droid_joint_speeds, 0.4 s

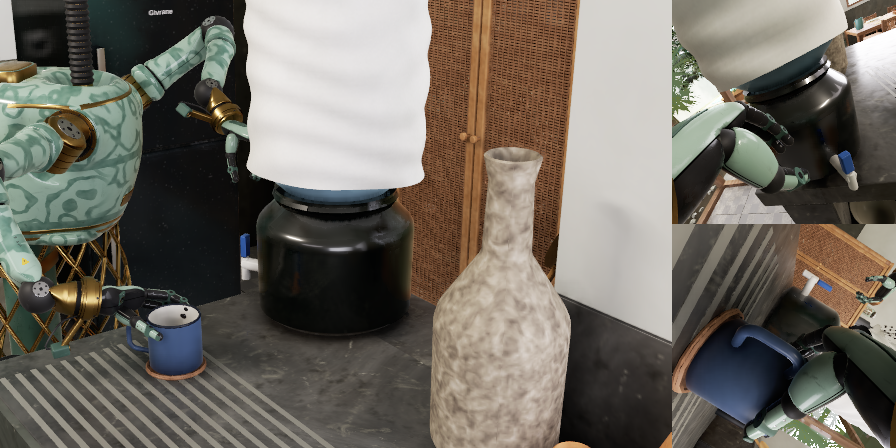R joints 49 103 80 84 -144 59 -36, 345 -437 74, 94 -16 -31, 18 98 3, 74, tips 12 -8 104, 17 78 106, 4 79 106. L joints 129 29 61 130 44 39 -58, 372 -43 192, 8 -48 -87, -91 31 -26, 29, tips 13 -18 105, 17 -60 106, 4 -61 105. Torso joints 708. Camera 784 -1769 735, -13 93 -34, 99 14 1

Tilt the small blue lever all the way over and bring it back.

[0.00, 0.00, 0.00, 0.00, 0.00, 0.00, 0.00, 0.00, -0.003, -0.042, -0.014, 0.001, 0.033, -0.003, 0.000, 0.025, 0.000, 0.00, 0.00, 0.00, 0.00, 0.00, 0.00, 0.00, 0.63, 0.000, 0.000, 0.000, 0.000, 0.000, 0.000, 0.000, 0.000, 0.000, 0.000]
